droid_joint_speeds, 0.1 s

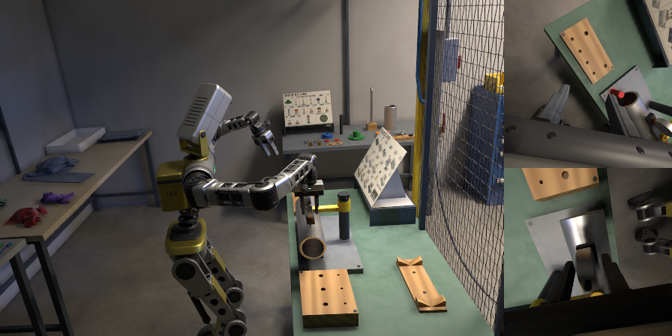R joints 98 41 -91 94 -84 94 151, 472 -187 1022, 0 -1 -100, -99 14 0, 42. L joints 107 84 -83 125 -90 91 -101, 392 340 1099, 41 0 -91, 55 -80 25, 56. Torso joints 422. Base. Camera 202 -1639 1775, 4 94 -35, 99 -8 -10

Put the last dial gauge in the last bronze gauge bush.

[0.04, 0.00, 0.02, -0.01, 0.03, 0.04, 0.00, 0.62, 0.00, 0.00, 0.00, 0.00, 0.00, 0.00, 0.00, 0.49, 0.001, 0.000, 0.000, 0.00]
